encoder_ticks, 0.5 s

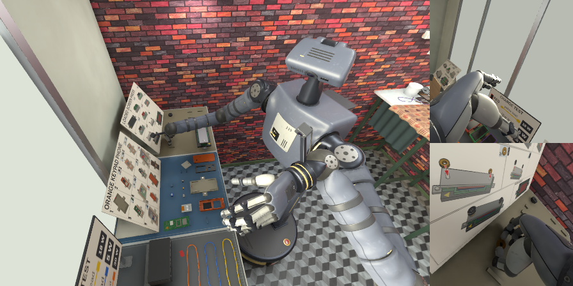R joints 19 35 -10 76 0 -91 89, 504 -530 850, 0 0 -100, 0 -100 0, 8, tips 18 30 107, 18 62 108, 6 44 66, -10 41 58, -21 40 53. L joints 73 68 -33 143 -142 88 -60, 484 245 1408, 80 -46 -38, -58 -73 -35, 96, tips 15 12 123, 21 -106 124, 4 -106 125, -13 -107 122, -28 -104 102. Torso joints 799. Base. Camera 613 428 1805, -29 -63 -72, -91 40 1
2268,2450,1935,2911,2043,1008,3055,8,18,30,107,18,62,108,6,44,66,-10,41,58,-21,40,53,2880,2817,1671,3680,437,3053,1368,96,15,12,123,21,-106,124,4,-106,125,-13,-107,122,-28,-104,102,799,0,0,2048

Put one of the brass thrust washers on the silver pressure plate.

2280,2486,1951,2998,2073,917,3027,0,18,33,105,19,57,106,6,45,64,-11,42,56,-21,41,52,2879,2818,1671,3681,436,3053,1369,96,15,12,123,21,-106,124,4,-106,125,-13,-107,122,-28,-104,102,799,0,0,2048
